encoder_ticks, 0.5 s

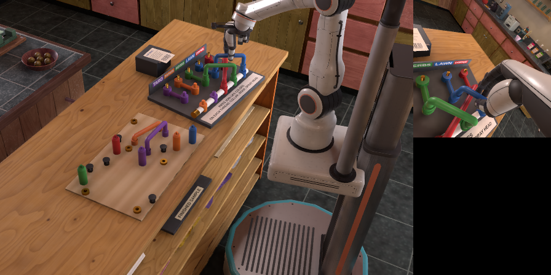R joints 37 -1 127 -57 34 65, 433 -360 127, 2 -3 -100, 30 -95 3, 10, tips 20 51 176, 33 82 178, 9 83 177, -14 61 79, -31 59 72. Torso joints 512. Base. Camera 160 1437 1234, 15 -74 -65, -97 -23 5
2468,2037,3497,1405,2431,2789,10,20,51,176,33,82,178,9,83,177,-14,61,79,-31,59,72,512,0,0,2048

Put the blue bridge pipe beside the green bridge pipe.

2468,2051,3506,1379,2414,2828,0,24,81,164,31,68,172,8,69,170,-14,61,79,-30,59,72,511,0,0,2048
